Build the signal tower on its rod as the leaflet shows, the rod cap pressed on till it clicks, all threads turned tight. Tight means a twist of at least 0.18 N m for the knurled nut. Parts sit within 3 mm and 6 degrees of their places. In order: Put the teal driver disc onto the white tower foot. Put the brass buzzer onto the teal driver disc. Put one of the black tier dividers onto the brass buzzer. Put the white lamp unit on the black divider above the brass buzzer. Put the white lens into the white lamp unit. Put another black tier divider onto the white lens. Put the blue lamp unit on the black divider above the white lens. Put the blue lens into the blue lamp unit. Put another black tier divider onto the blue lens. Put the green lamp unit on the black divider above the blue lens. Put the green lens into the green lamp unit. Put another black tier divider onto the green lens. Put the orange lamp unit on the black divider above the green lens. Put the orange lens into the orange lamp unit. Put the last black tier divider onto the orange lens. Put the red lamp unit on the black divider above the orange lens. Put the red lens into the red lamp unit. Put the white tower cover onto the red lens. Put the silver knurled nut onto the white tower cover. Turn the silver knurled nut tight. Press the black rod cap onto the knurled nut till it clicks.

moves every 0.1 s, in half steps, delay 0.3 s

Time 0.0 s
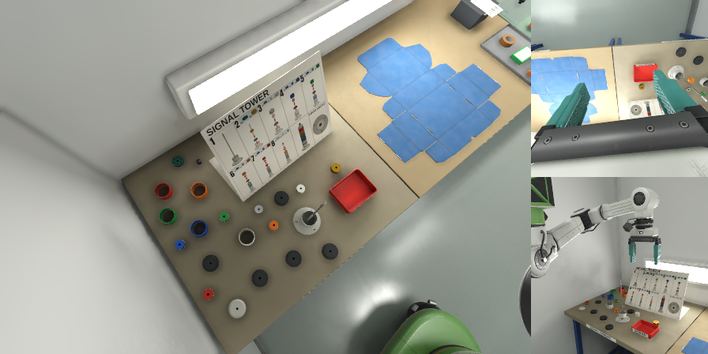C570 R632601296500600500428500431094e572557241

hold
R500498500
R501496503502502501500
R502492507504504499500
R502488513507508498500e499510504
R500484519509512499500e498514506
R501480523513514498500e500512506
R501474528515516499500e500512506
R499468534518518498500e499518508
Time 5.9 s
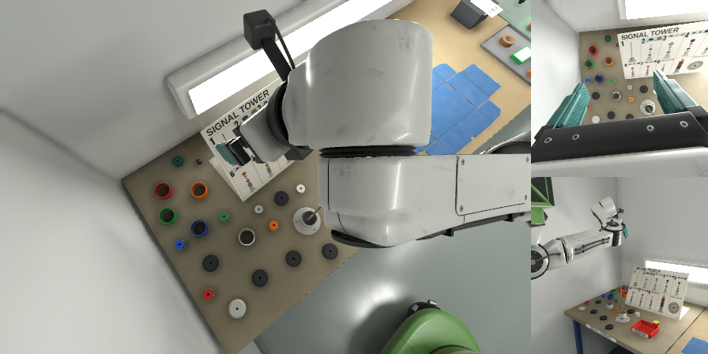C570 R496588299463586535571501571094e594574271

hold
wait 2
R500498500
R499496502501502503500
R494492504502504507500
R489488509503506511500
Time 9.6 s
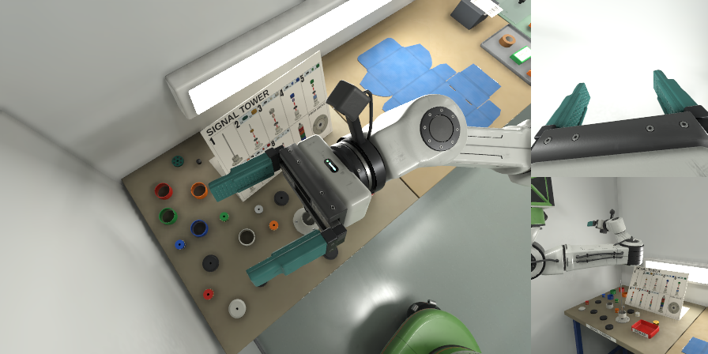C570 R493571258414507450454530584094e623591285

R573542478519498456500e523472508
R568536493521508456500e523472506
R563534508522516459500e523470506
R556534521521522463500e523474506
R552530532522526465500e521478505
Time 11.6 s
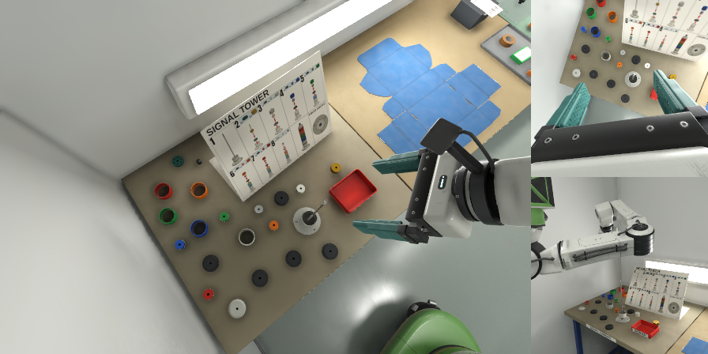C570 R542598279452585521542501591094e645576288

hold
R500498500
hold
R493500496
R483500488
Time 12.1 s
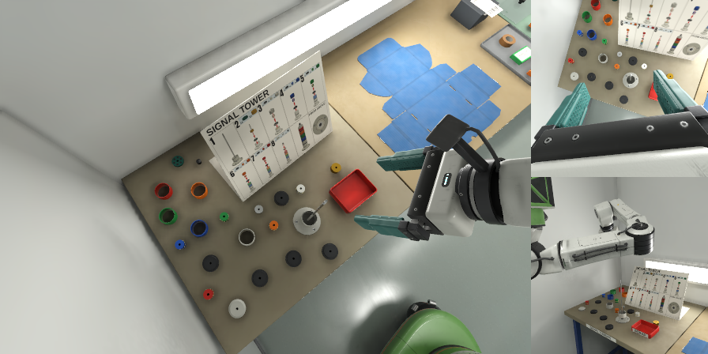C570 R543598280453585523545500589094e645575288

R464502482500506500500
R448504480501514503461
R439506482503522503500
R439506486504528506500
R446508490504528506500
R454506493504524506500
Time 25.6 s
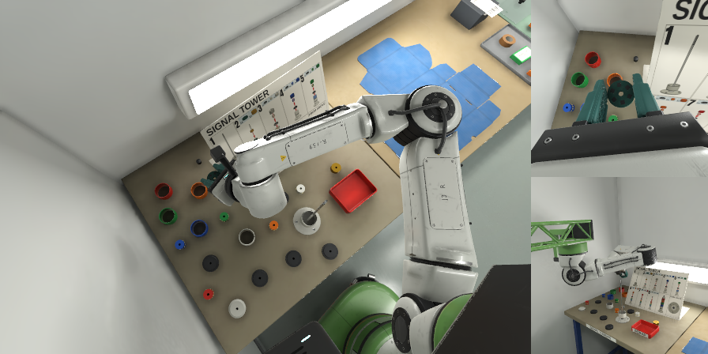C570 R469662308441571538554500584039e578604318

R591452463498462499500
R592452465500464500500
R591454467499466502500
R595454469499466502500
R599458470499464502500
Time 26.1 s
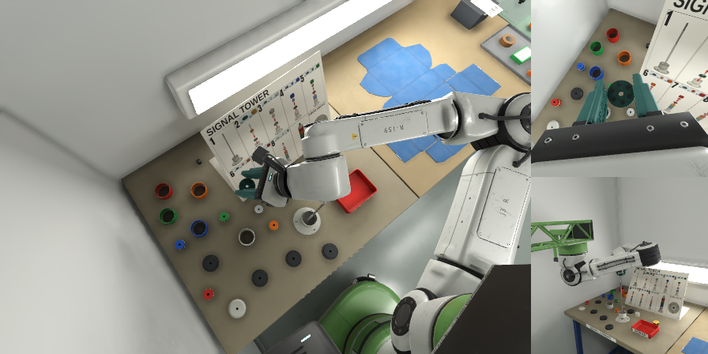C570 R491650298432571515522500598039e611597307

R604464472499462502500
R605472476497462501500
R594488483498466499500
R577504492500470500500
R553516499500476500500
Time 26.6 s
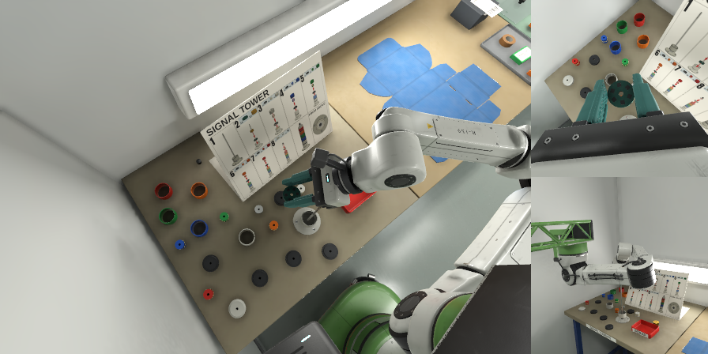C570 R517640290430571494491500600039e640612289

R530520506500484500500
R513514506
R505504504500498500500
hold
hold
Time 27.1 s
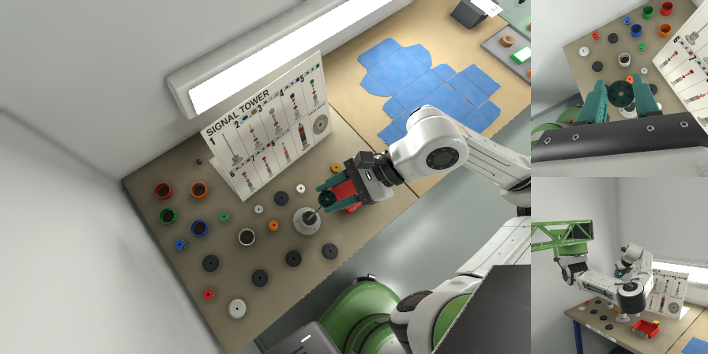C570 R535641287433571477467500594039e648628278

R498504499
R498512499
R501516498
R500518500
R500524500
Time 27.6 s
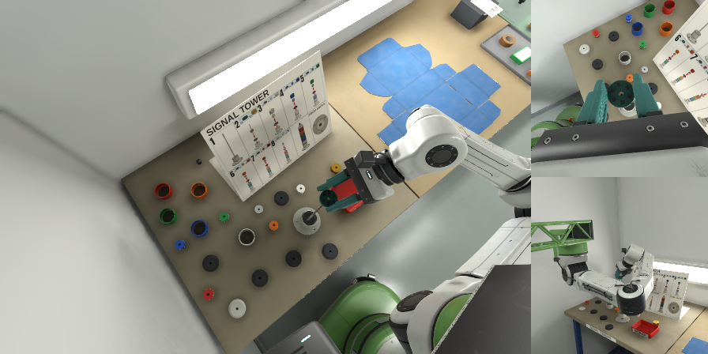C570 R535642288433571476466500594039e648629278

R500536500
R501556498
R500576500
R502592501
R502602501
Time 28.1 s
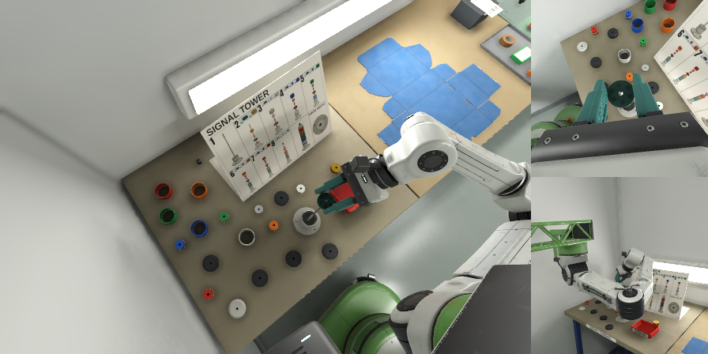C570 R535648288433571476466500594039e648634277

R500608500e499558466
R500608500e496554467
R502602501e494552468
R501590498e493548470
R501572498
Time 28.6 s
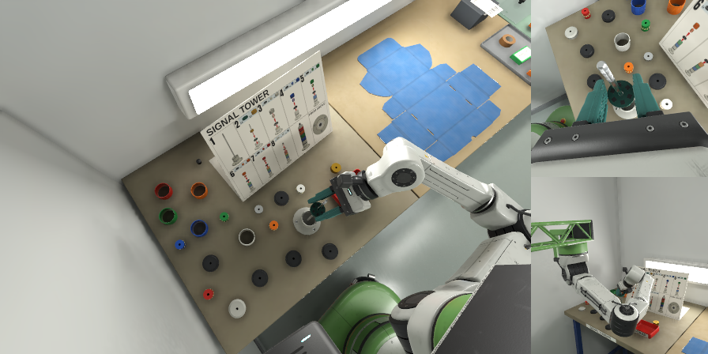C570 R535673288433570476466500594039e648650269

R500556500
R502538501
R502524501501500498515
R500510500
hold
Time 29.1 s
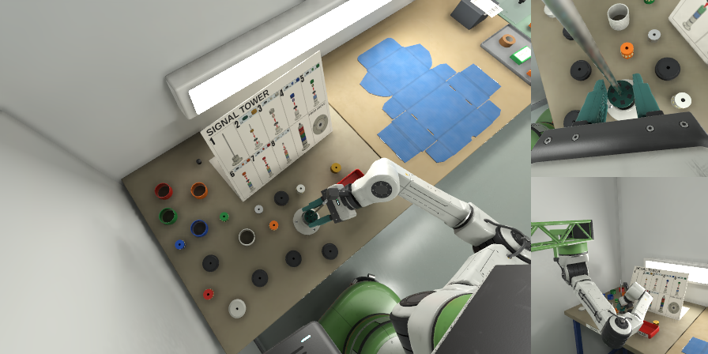C570 R535695287433570476466500594039e647661262

hold
hold
hold
hold
hold
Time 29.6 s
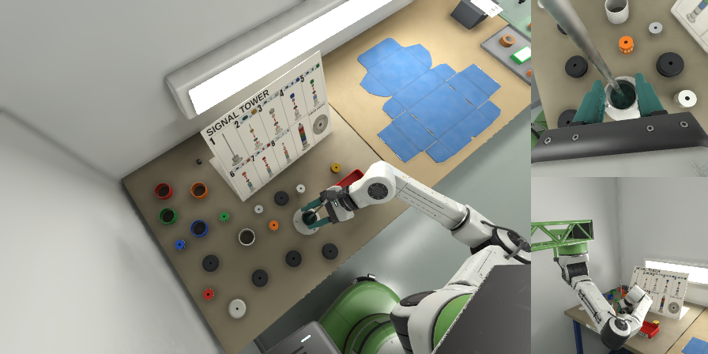C570 R535698287434571476466500594050e646662262

R515494505
R531488515500502500500
R550482534499508502500
R563478553499516502500
R562480572500526500500
R552488585500532500495e508492484
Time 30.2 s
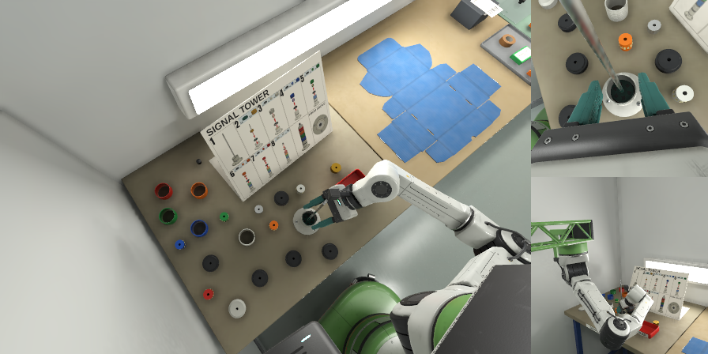C570 R538697289434571477467500594054e648661260

R538498589500534500500e503500492
R529504584500536500500e499502497
R526508574500538500500e500504494
R526508566500538500500e501504490
R532510561501538498500
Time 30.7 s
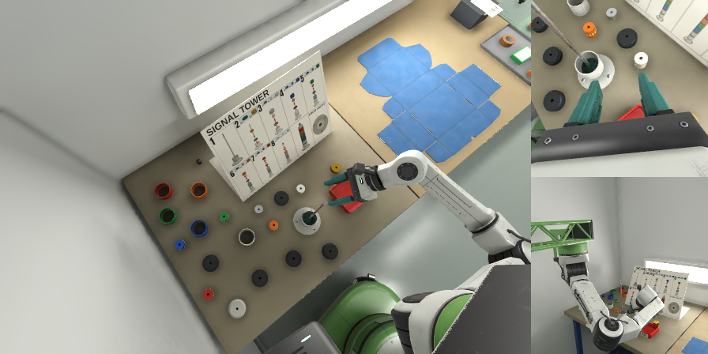C570 R552694308429570492489500599054e652658254

R537512559501536498500
R542512550500532500500
R541512541502526501500
R536510531502516501500
R527508522
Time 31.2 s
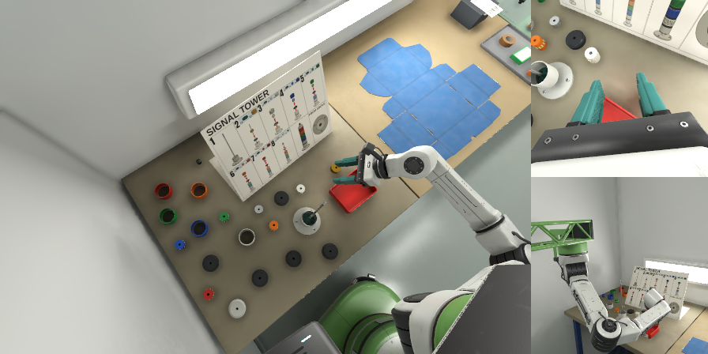C570 R561696325431571516523501597049e652658252

R516504510
hold
hold
hold
R491514503
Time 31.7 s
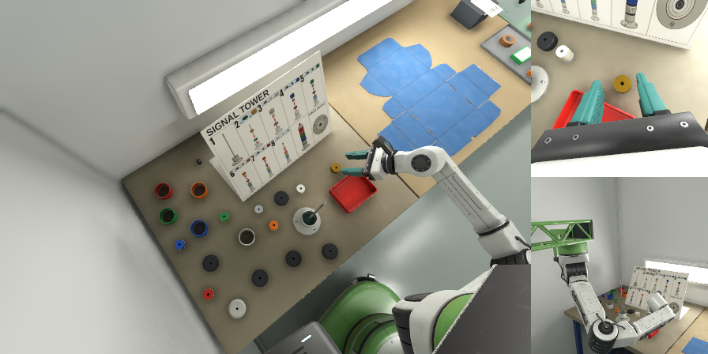C570 R569699333433570525535500594049e652659249

R483530507
R476542509
R476544509
R481536506
R488522504500500500479
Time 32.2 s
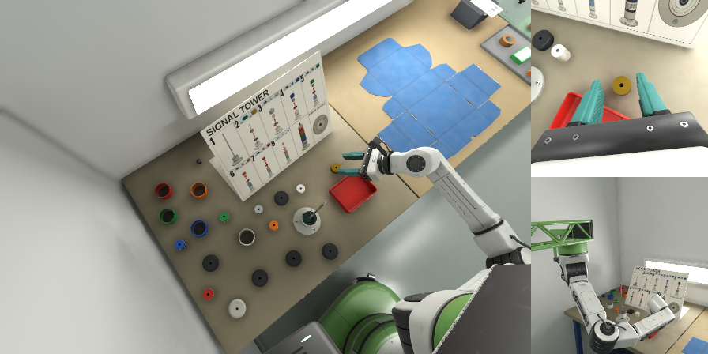C570 R566703334433570525535500594049e651661250

R495512503
R497504501
hold
hold
hold
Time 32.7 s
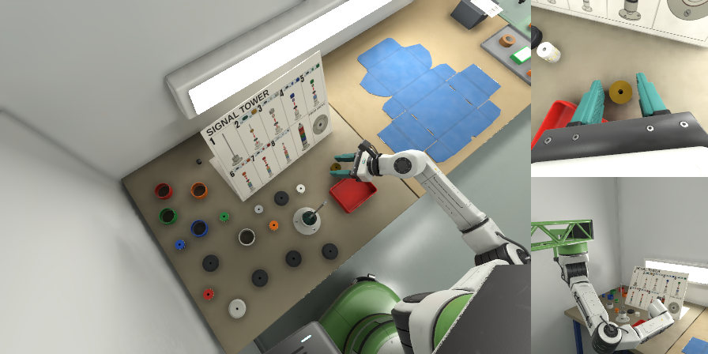C570 R563710335433570525535500594049e648665252

hold
hold
R500500500500500500492
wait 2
R503484497
R504464493500500500504
R504438480500496500500
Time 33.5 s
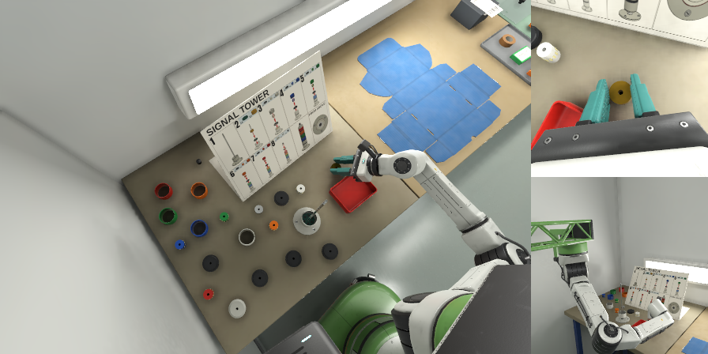C570 R563710335433571525535500594033e648665253

R498420468500490500500e522460497
R492408453500484500500e522456497
R485408444498478499500e518458502
R481408437500474500500
R476412433500472500500
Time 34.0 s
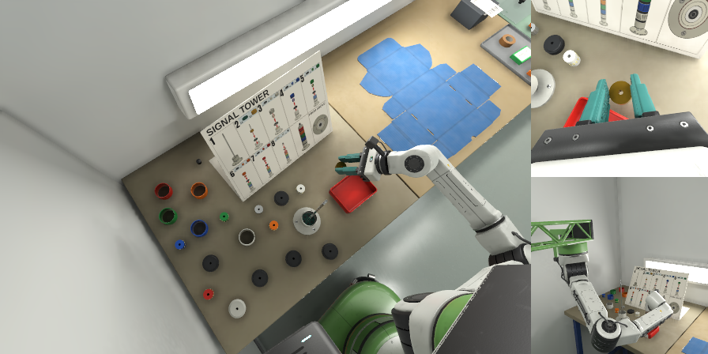C570 R563696330433571522531500595033e652659252

R475414430499468502500
R475418430499464502500
R475422435499462502500
R474424439498462499500
R471424442498462499500
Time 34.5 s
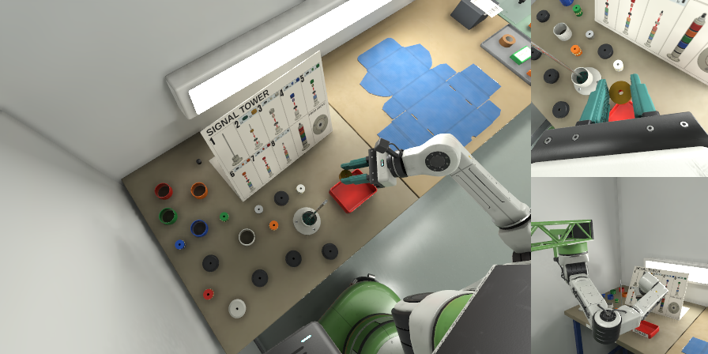C570 R558672313430571504506500600033e656647253

R468422445499462502500
R461420447499462502500
R454420449500464500500
R446436454500468500500
R443456464499472502500
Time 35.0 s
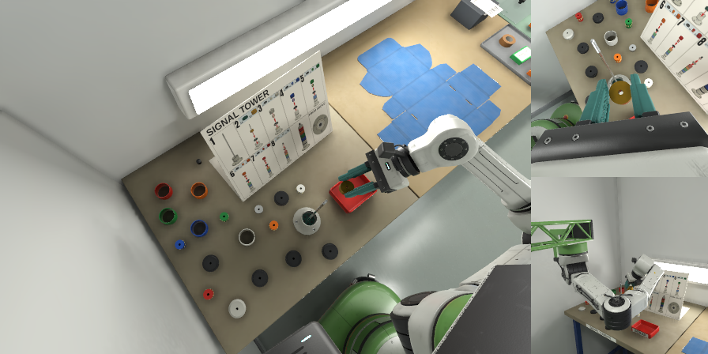C570 R550652297432571480471500596033e655637263

R453480478499480502500e462480557
R467496487499488502500e476490534
R483502494
hold
hold
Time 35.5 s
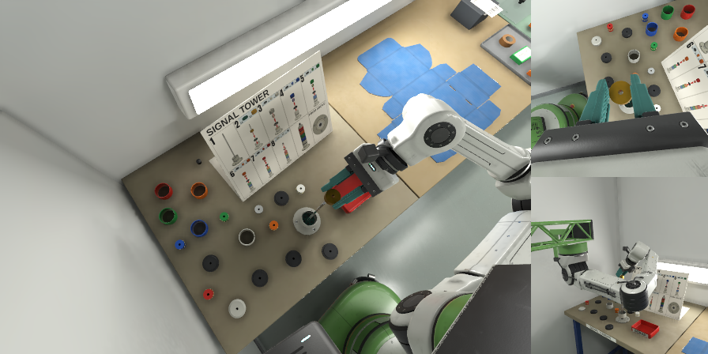C570 R537640288440571464449500586033e646627281

hold
R500500500
hold
R500502500
hold
R500500500
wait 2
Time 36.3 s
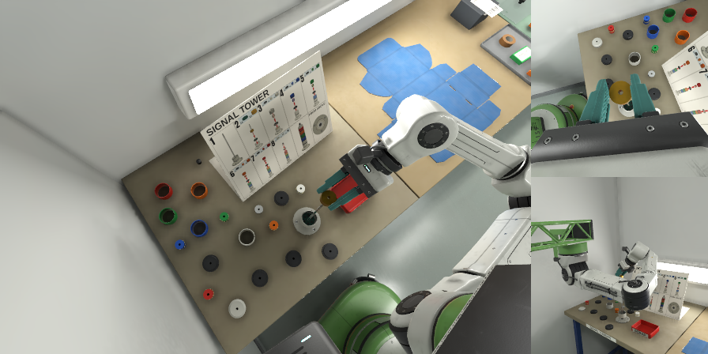C570 R535640287440570463448500585033e645627283

R500506500
R500512500
R501514498
R501516498
R502528501
R502540501
R500560500
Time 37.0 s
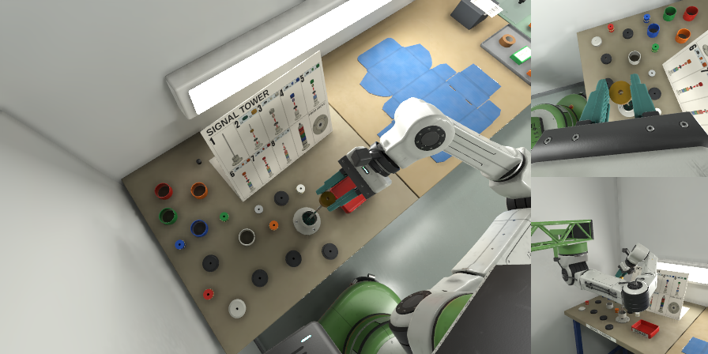C570 R536643287439570463448500585033e645628283

R500580500
R500596500
R500604500e499556477
R500610500501500498500
R502610501
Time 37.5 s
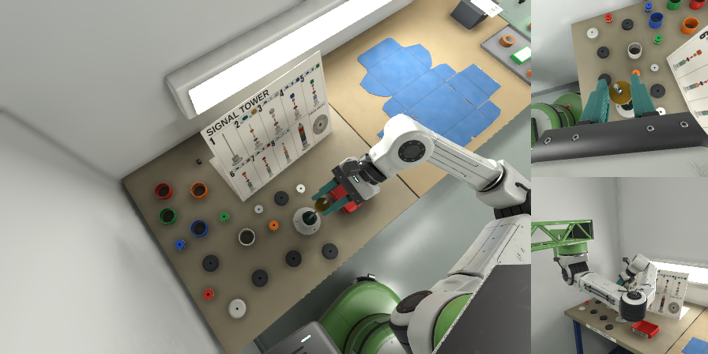C570 R536658287439570463448500585033e645637280

R503604499
R501594498
R500574500
R500556500
R502538501
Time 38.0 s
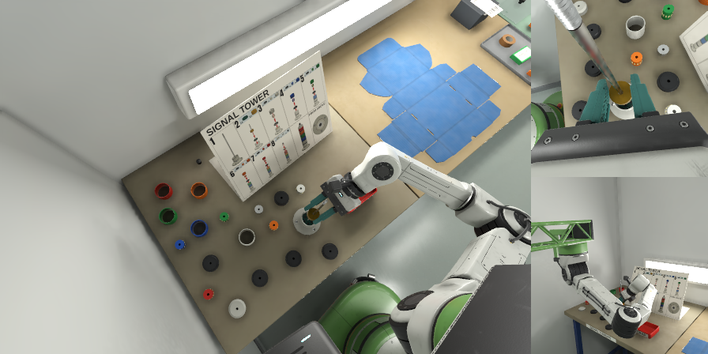C570 R536687287440570463448500585033e645653273

R502524501500500500515
R502512501
R500502500
hold
hold
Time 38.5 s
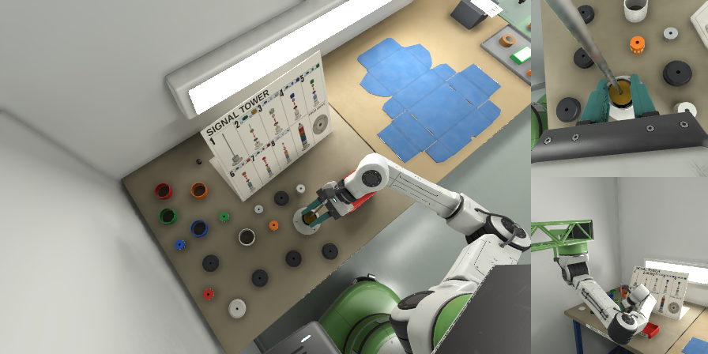C570 R536699287440571463448500585033e643660269

hold
hold
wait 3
R513494506
R527490513
R546484520500498500500
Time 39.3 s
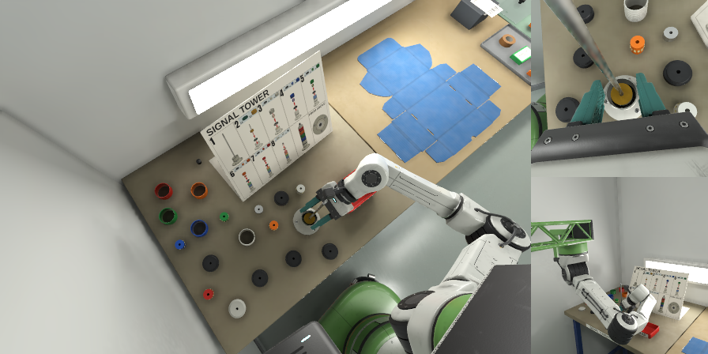C570 R536699287440571463448500585048e643660269

R558484517500496500500
R558494498500492500500
R547504472500488500517
R539512441500482500500
R536514419500478500500
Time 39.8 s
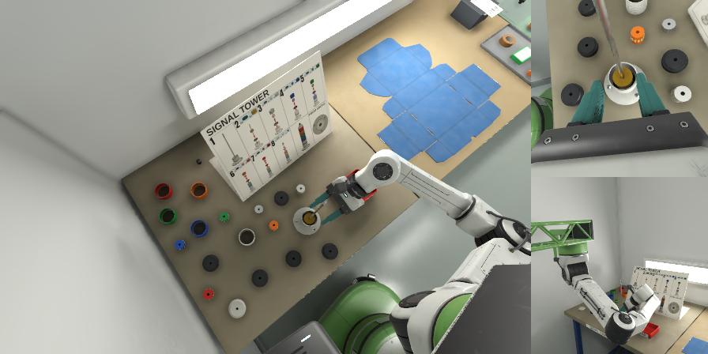C570 R545696291440571462447500584048e647657265

R531512415500478500500
R522510427500484500500
R516508446498490499500
R511508466
R505506485e501506484
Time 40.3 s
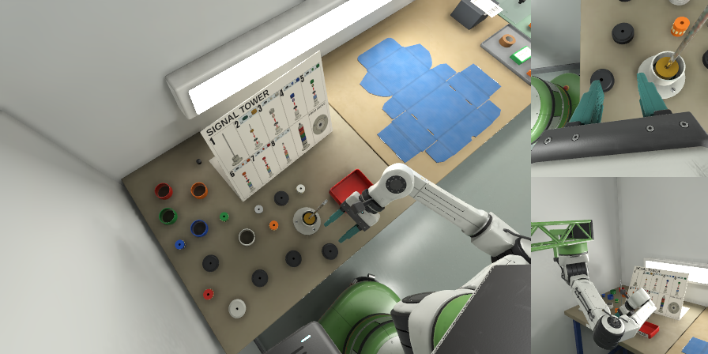C570 R555698275447571453434500575055e653656253

hold
hold
hold
R494514494
R487530487
